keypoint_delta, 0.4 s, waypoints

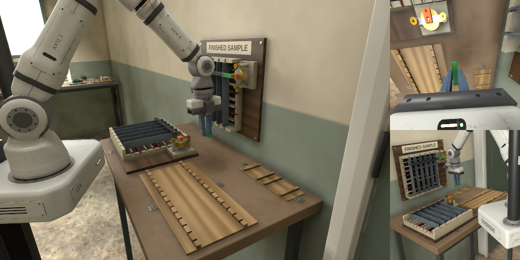R 31 299 791, 5 100 -6, 90 -2 43, 13. Base. Camera 423, -1 34 94, 100 3 0

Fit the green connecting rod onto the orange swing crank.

R426501579492499534469501524 B500500500
